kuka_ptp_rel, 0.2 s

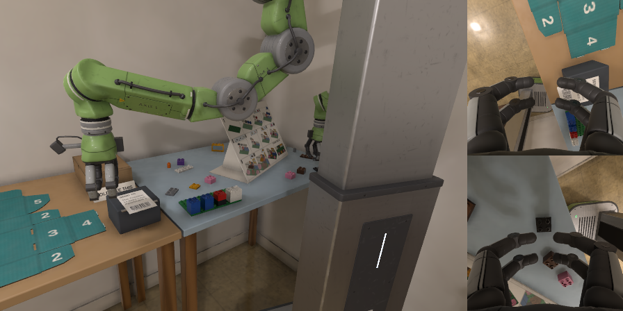R joints 5 -18 33 76 143 112 -37, 411 -225 53, 0 0 -100, -100 8 0, 23, tips 19 -19 131, 18 19 131, -18 20 131, -18 -19 131. L joints 90 -17 55 65 133 130 -137, 80 584 156, 0 -1 -100, 100 1 0, 32, tips 18 24 131, 18 -24 130, -18 -24 130, -18 24 131. Torso joints 839. Base. Camera -557 493 467, 89 -31 -34, -31 -95 3

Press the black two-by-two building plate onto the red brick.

R: PTP_REL {A1 0.23, A2 0.19, A3 -0.33, A4 -0.23, A5 0.55, A6 -0.72, A7 -0.27}
R: GRIP(23.4)
L: GRIP(31.6)
